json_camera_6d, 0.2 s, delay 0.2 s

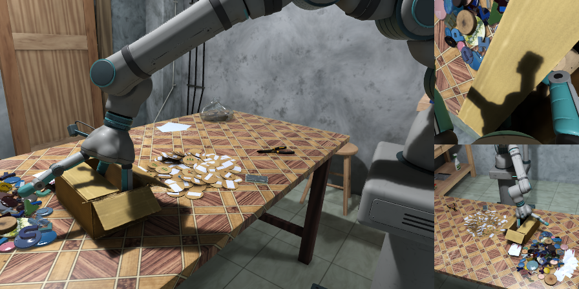R -281 133 712, -32 95 7, 65 17 74, 135, tips 0 -144 153, 44 15 177, -36 19 178. Camera 412, 7 -94 -33
{"arm": {"position": [-0.281, 0.133, 0.712], "rotation": [-0.688, -0.279, 0.669, 0.652, 0.167, 0.740], "gripper": 0.135, "thumb": [0.000, -0.144, 0.153], "index": [0.044, 0.015, 0.177], "middle": [-0.036, 0.019, 0.178]}}

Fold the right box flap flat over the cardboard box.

{"arm": {"position": [-0.274, 0.119, 0.714], "rotation": [-0.688, -0.283, 0.668, 0.653, 0.160, 0.740], "gripper": 0.134, "thumb": [0.000, -0.150, 0.147], "index": [0.036, 0.019, 0.179], "middle": [-0.035, 0.020, 0.178]}}
